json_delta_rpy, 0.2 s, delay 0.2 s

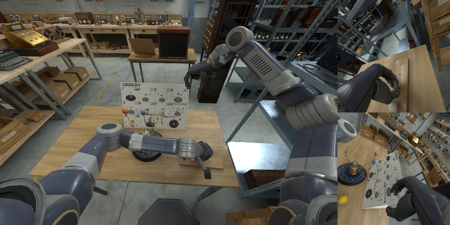R 582 -100 1172, 0 0 -100, 45 89 0, 38, tips 15 20 124, 24 73 125, 6 73 125, -10 40 66, -21 39 60. L 351 -160 888, 1 0 -100, -49 87 -1, 11, tips 15 -33 124, 24 -59 125, 6 -58 125, -10 -40 64, -21 -39 57. Base. Camera 115 2 1483, 69 3 -73, 4 -100 0

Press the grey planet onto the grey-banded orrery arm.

{"left": {"position": {"x": -0.2, "y": 1.3, "z": 9.9}, "grip": 0.00, "ring": {"ring_x": 0.0, "ring_y": -0.9, "ring_z": -0.6}}}
